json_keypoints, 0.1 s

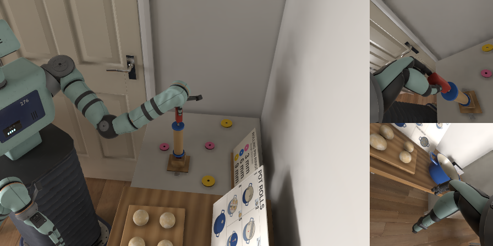R 427 -190 242, 0 0 -100, 100 0 0, 81, tips 13 -10 103, 18 89 104, 3 90 105. L 449 453 337, 6 10 -99, 83 -56 -1, 12, tips 14 -22 105, 14 -55 105, 5 -38 53. Base. Camera 1090 -381 1262, -43 59 -69, 81 59 0
{"right": {"points": [426.7, -190.5, 361.6, 376.2, -190.5, 241.7, 476.8, -190.5, 241.5], "thumb": [12.6, -10.3, 103.3], "index": [17.8, 89.0, 104.3], "middle": [3.4, 89.6, 105.3]}, "left": {"points": [442.0, 441.3, 456.4, 461.9, 444.5, 337.1, 435.5, 462.3, 337.4], "thumb": [13.6, -22.3, 104.6], "index": [13.5, -55.5, 105.2], "middle": [5.3, -37.8, 52.8]}, "base": [0.0, 0.0, 0.000]}

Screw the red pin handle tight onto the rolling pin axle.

{"right": {"points": [426.9, -190.4, 361.6, 376.2, -190.5, 241.7, 476.8, -190.5, 241.4]}, "left": {"points": [441.6, 438.9, 453.8, 456.6, 446.2, 334.6, 440.0, 457.3, 334.8], "thumb": [13.8, -35.8, 100.2], "index": [15.1, -42.4, 101.1], "middle": [5.3, -37.8, 52.7]}}
